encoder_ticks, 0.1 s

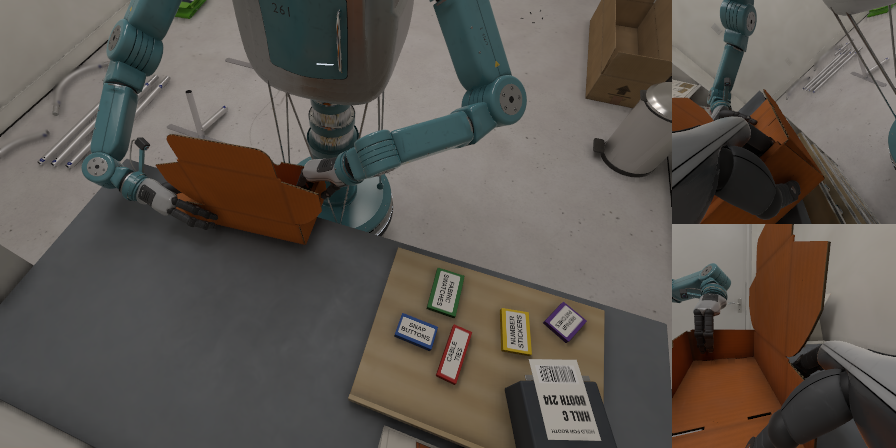R joints 53 25 -58 42 134 -70 -64, 504 -113 791, -40 64 -65, 59 73 36, 96, tips 22 -10 122, 21 97 126, 4 106 125. L joints 32 41 -40 108 78 -70 -49, 397 128 813, 0 -9 -100, -3 100 -9, 4, tips 16 -41 122, 21 -60 124, 5 -61 123. Torso joints 287. Base. Camera 855 351 1499, -49 -20 -85, -34 94 -3
2653,2336,1389,2526,3575,1251,1316,96,22,-10,122,21,97,126,4,106,125,2417,2509,1591,3279,2931,1257,1487,4,16,-41,122,21,-60,124,5,-61,123,287,0,0,2048

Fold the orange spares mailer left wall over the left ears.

2650,2330,1390,2514,3574,1243,1296,82,13,-7,122,22,91,127,4,106,125,2421,2508,1592,3278,2933,1254,1489,0,18,-58,114,20,-45,119,5,-56,122,287,0,0,2048
